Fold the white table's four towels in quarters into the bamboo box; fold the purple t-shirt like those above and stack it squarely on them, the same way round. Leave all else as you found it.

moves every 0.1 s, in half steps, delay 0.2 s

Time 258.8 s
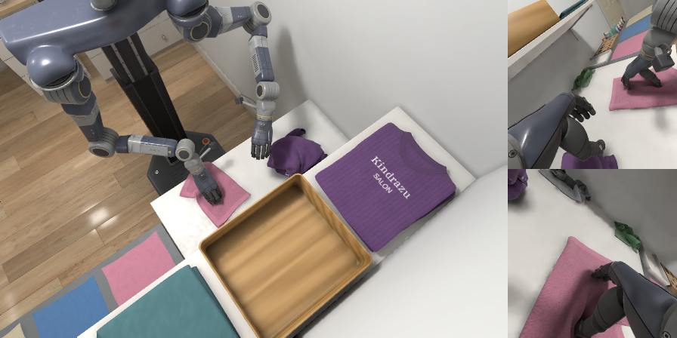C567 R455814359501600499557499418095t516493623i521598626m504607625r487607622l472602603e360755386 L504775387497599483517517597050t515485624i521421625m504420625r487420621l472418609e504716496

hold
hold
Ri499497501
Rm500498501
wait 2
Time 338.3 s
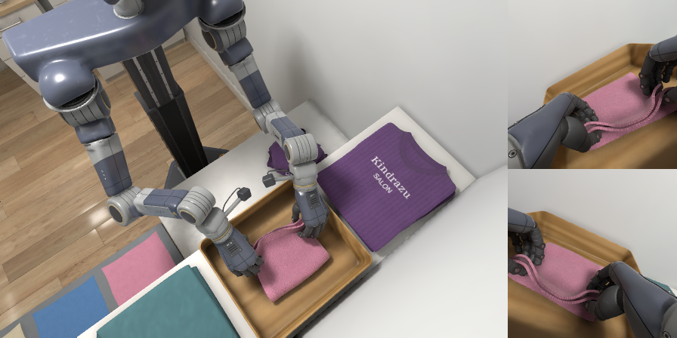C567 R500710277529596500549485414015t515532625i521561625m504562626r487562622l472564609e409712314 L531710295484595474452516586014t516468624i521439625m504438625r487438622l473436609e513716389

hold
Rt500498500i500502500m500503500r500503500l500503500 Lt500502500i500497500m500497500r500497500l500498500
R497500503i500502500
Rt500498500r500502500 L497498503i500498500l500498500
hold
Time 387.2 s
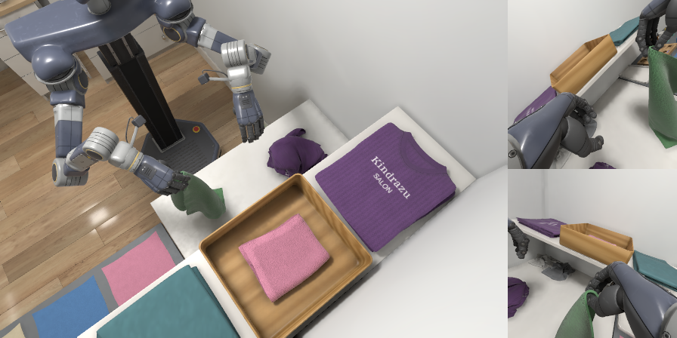C567 R448709333543590512568476431000t515543622i522557626m504556625r487551622l473553609e352726346 L493713371496598482476517596034t515478624i521429626m504429625r487428622l472426610e503725456

R495474505486500517500 L515534516498522516500t500499500i500501500r500501500l500501500
R495476505486500517500 L513536514498522516500t500499500
R497478505487498519500 L511538513498522516500t500499500m500501500l500501500
R497476505487498519500 L510542511498522516500
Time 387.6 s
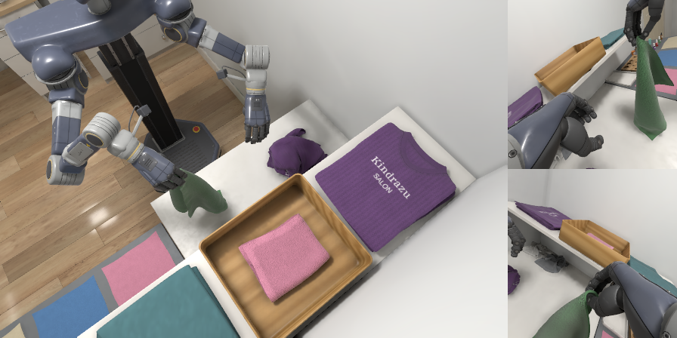C567 R447705333532595503571478433000t515543622i522557626m504556625r487551622l473553609e354718344 L496719374483597482489516598033t515477624i521429626m504429625r487429622l473427610e502731459

R497478503487500518500 L508542510499520514500t500499500i500501500r500501500l500501500
R499482506488500516500 L504538507499518512500
R497484505491500512500 L502530507500514510500
R497488503494500507500 L499518504499510506500
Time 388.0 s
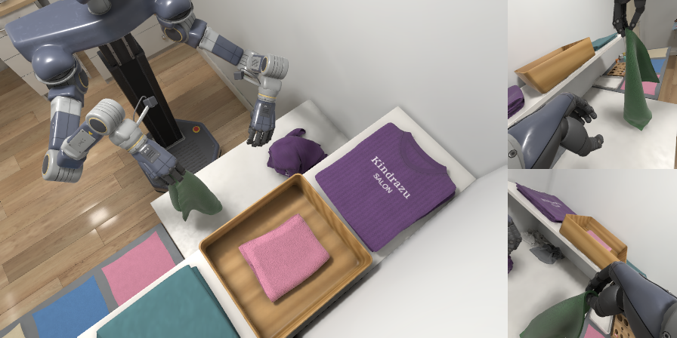C567 R446700334518598493574482436000t514543622i522556625m504556625r487551622l473553609e358707343 L498729376470594485503517598031t515477624i521430626m504430625r487430622l473428610e499739462

R498494501497500503500 L500510502500506502500
R498498501 L498502501
hold
L498498501
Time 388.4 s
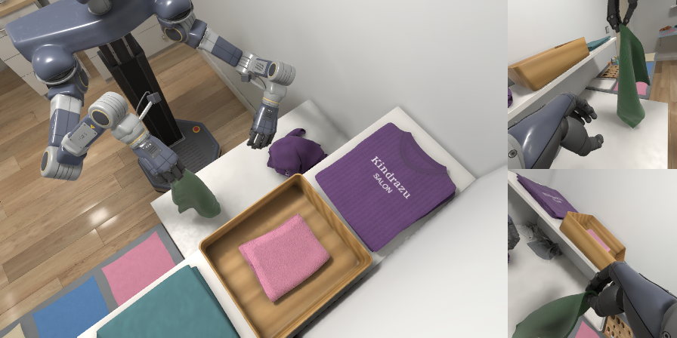C567 R446699334513599489575483436000t514543622i522556625m504556625r487551622l473553609e360703343 L498733377465593486509518598031t515476624i521431626m504430625r487430622l473428610e497741462

hold
hold
hold
hold
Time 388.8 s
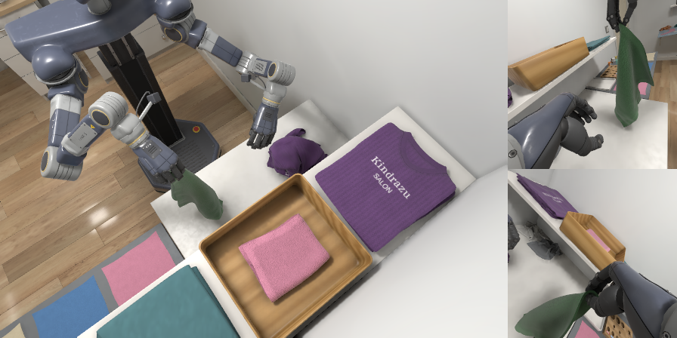C567 R446699334513599489575483436000t514543622i522556625m504556625r487551622l473553609e360703343 L498733377465593486509518598031t515476624i521431626m504430625r487430622l473428610e497741462

hold
hold
hold
hold
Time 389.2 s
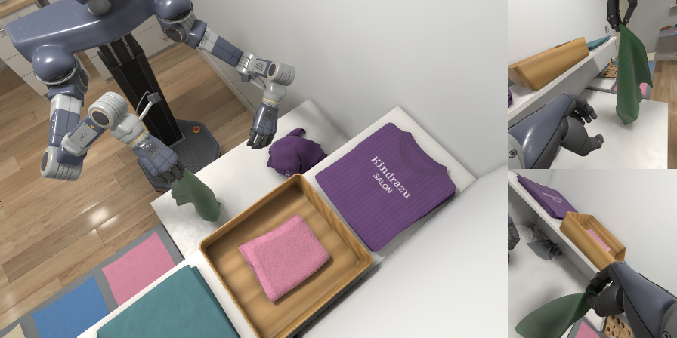C567 R446699334513599489575483436000t514543622i522556625m504556625r487551622l473553609e360703343 L498733377465593486509518598031t515476624i521431626m504430625r487430622l473428610e497741462

hold
hold
hold
hold
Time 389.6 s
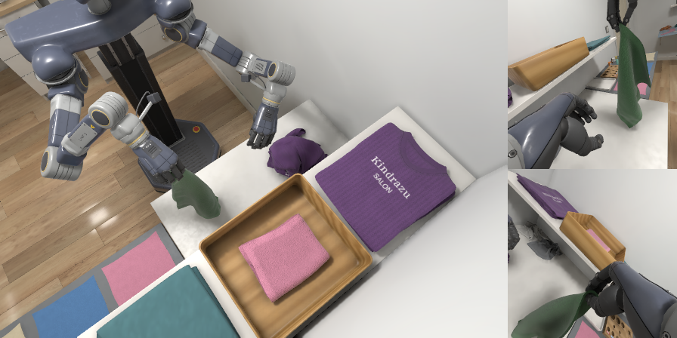C567 R446699334513599489575483436000t514543622i522556625m504556625r487551622l473553609e360703343 L498733377465593486509518598031t515476624i521431626m504430625r487430622l473428610e497741462

hold
hold
hold
hold
